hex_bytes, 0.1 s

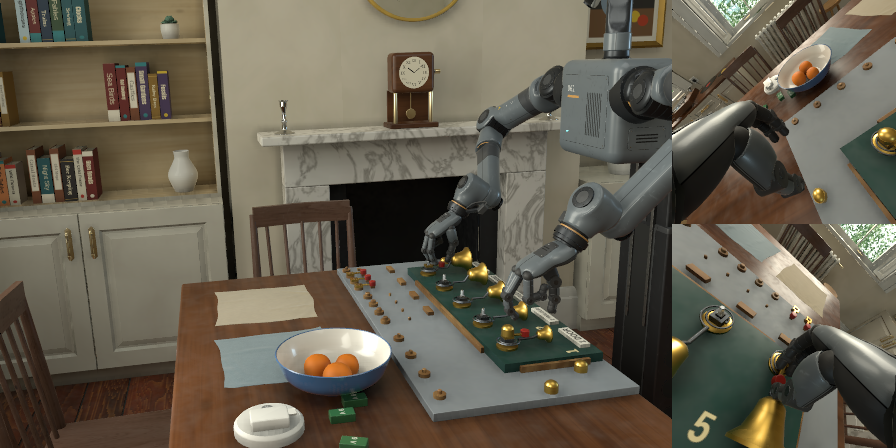R 287 573 1852, 5 100 2, -98 5 -18, 20, tips 18 30 122, 25 67 124, 6 67 124, -14 42 57. L 357 472 1195, 0 100 0, 98 0 18, 63, tips 17 -7 124, 27 -86 125, 6 -87 125, -13 -40 67. Base. Camera 654, -1 24 97, 100 3 0

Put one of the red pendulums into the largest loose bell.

7FD801776800800800B267FD7F28048047E27FF800800800800800800800800800800800800582800800800800800800800800800800800800800800800
